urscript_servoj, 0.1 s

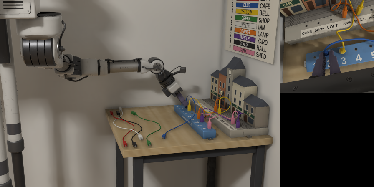R joints -82 70 87 82 -69 -52 -1, 820 369 57, 62 2 -79, 3 -100 0, 11. Torso joints 684. Base. Camera 318 -1146 517, 19 95 -25, 98 -19 0
servoj([-1.4268, 1.2206, 1.5152, 1.4301, -1.2014, -0.9093, -0.0238])
rq_move(230)
set_torso([0.684])
set_base([0.000, 0.000, 0.0000])

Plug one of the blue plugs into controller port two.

servoj([-1.4176, 1.2044, 1.5249, 1.4073, -1.1937, -0.9002, -0.0137])
rq_move(255)
